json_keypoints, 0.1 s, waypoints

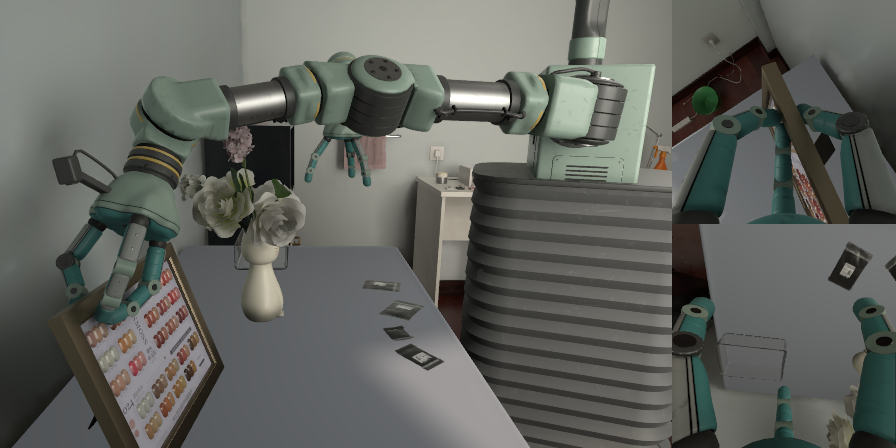R 522 13 227, 0 0 -100, 0 100 0, 142, tips 0 -82 147, 71 41 147, -71 41 147. L 548 748 176, -2 58 -81, 96 25 15, 12, tips 0 21 146, 10 -6 144, -8 -6 143. Camera 187 1110 379, 30 -93 -23, -95 -31 2
{"right": {"points": [522.2, 13.4, 346.9, 522.0, -67.9, 227.1, 522.0, 94.2, 226.7], "thumb": [0.0, -81.8, 146.7], "index": [70.7, 40.8, 146.8], "middle": [-70.7, 40.8, 146.8]}, "left": {"points": [551.0, 677.6, 273.7, 563.5, 751.8, 178.9, 533.1, 743.8, 174.0], "thumb": [0.0, 20.6, 146.4], "index": [9.7, -6.4, 143.6], "middle": [-7.5, -5.6, 142.8]}}

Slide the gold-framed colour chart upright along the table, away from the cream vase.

{"right": {"points": [522.0, 13.2, 346.8, 522.0, -67.9, 226.9, 521.9, 94.2, 226.8]}, "left": {"points": [551.6, 678.7, 273.7, 589.8, 759.7, 183.1, 508.2, 738.3, 169.8], "thumb": [0.0, 51.0, 145.5], "index": [36.3, -20.4, 146.8], "middle": [-36.1, -20.5, 146.7]}}
